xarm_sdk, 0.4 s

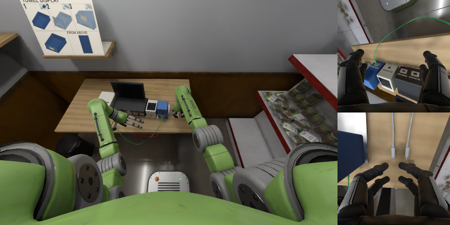R 553 -80 71, 0 0 -100, 8 -100 0, 21, tips 18 -19 147, 18 18 147, -18 18 147, -18 -18 147. L 447 244 126, 5 -46 -88, 28 86 -43, 126, tips 18 74 147, 18 -74 146, -18 -73 146, -18 74 147. Base. Camera 103 1 816, 53 0 -85, 0 -100 0
right.set_servo_cartesian([552.7, -79.8, 71.3, -179.8, -0.1, 4.7])
right.set_gripper_position(142)
right.move_thumb(18.3, -18.6, 146.5)
right.move_index(18.4, 18.4, 146.7)
right.move_middle(-18.4, 18.4, 146.7)
right.move_ring(-18.4, -18.2, 146.6)
left.set_servo_cartesian([446.9, 243.9, 126.0, -154.0, 10.1, 166.9])
left.set_gripper_position(850)
left.move_thumb(18.0, 73.9, 146.6)
left.move_index(18.4, -74.1, 146.3)
left.move_middle(-18.4, -73.4, 146.5)
left.move_ring(-18.4, 74.0, 146.5)
base.move(0.0, 0.0, 0.0)

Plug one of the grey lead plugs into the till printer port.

right.set_servo_cartesian([553.5, -79.6, 26.1, -179.9, -0.1, 4.2])
right.move_thumb(18.3, -18.5, 146.5)
right.move_index(18.4, 18.2, 146.9)
right.move_middle(-18.4, 18.8, 146.8)
right.move_ring(-18.4, -18.2, 146.7)
left.set_servo_cartesian([450.7, 186.0, 124.2, -143.0, 10.3, 166.6])
left.set_gripper_position(700)
left.move_thumb(18.0, 59.3, 146.9)
left.move_index(18.4, -59.1, 146.7)
left.move_middle(-18.4, -59.3, 146.7)
left.move_ring(-18.4, 60.8, 146.8)
base.move(-0.1, 0.0, 0.0)
